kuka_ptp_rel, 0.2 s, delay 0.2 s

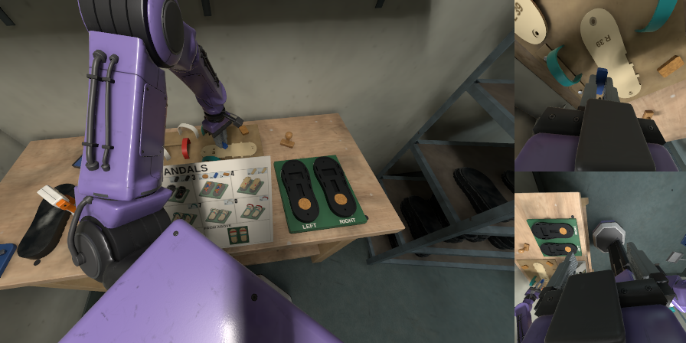R joints 156 50 57 97 80 136 -151, 420 -260 449, 0 0 -100, -62 -78 0, 94. L joints 141 14 -23 102 18 -44 68, 460 445 103, 0 0 -100, 100 -3 0, 17. Torso joints 824. Base. Head 34 55. Camera 110 40 649, 47 32 -82, 56 -83 0

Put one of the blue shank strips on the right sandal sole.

L: PTP_REL {A1 -1.36, A2 -4.43, A3 4.29, A4 -1.16, A5 0.47, A6 -0.60, A7 1.59}
L: GRIP(10.8)
